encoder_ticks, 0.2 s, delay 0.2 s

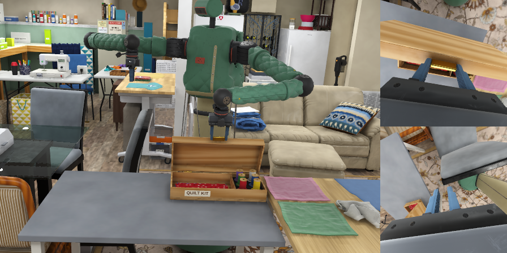R joints 98 73 -91 133 -84 93 -42, 556 -338 473, 0 0 -100, -98 -21 0, 20. L joints 73 45 -81 95 85 -90 -113, 798 240 271, -14 -5 -99, -32 95 0, 60. Torso joints 872. Base. Camera 2553 593 836, -92 -26 -28, -29 96 5
3164,2879,1012,3559,1089,3107,1569,20,2879,2564,1122,3126,3017,1020,763,60,872,0,0,2048

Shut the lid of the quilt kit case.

3163,2879,1012,3558,1089,3107,1568,20,2877,2545,1127,3070,3033,1013,724,54,872,0,0,2048
